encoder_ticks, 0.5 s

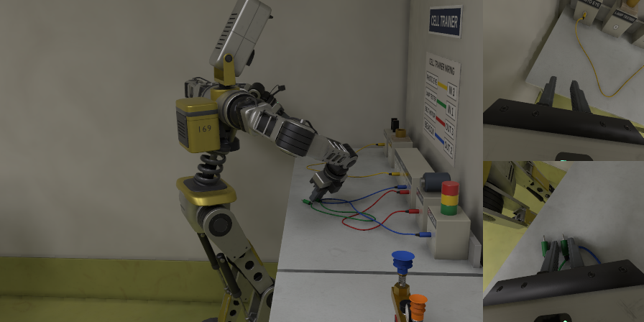R joints 102 94 -129 124 -66 61 -89, 247 -266 18, -15 59 -79, 97 25 0, 19. L joints 74 89 -77 133 -115 47 33, 438 286 152, 68 -24 -69, -34 -94 0, 28. Torso joints 404. Base. Camera -529 -1664 600, 33 90 -27, 93 -36 -5
3209,3120,579,3461,1302,2747,1033,19,2893,3064,1174,3557,739,2584,2423,28,404,0,0,2048

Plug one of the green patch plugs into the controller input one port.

3208,3124,581,3446,1309,2755,1017,19,2893,3064,1174,3557,739,2584,2424,28,404,0,0,2048
